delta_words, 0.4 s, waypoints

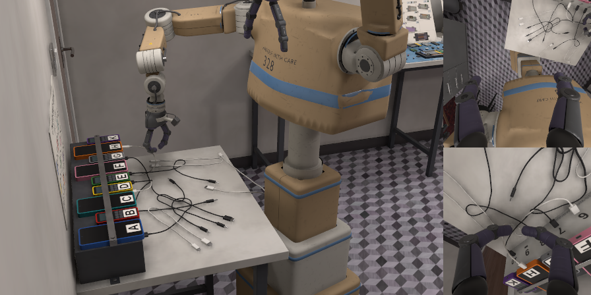R -224 755 1520, -4 100 1, -53 -1 -85, 14, tips 0 -16 130, 0 15 131. L 98 311 1215, 0 100 0, -52 0 85, 126, tips 0 75 146, 0 -74 147. Base. Camera 870, -1 44 90, 100 2 0

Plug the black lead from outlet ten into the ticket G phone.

R right 65 down 4 near 6 cw 22 open 1t500500500i500501500 L right 0 tipaway 0 B500500500
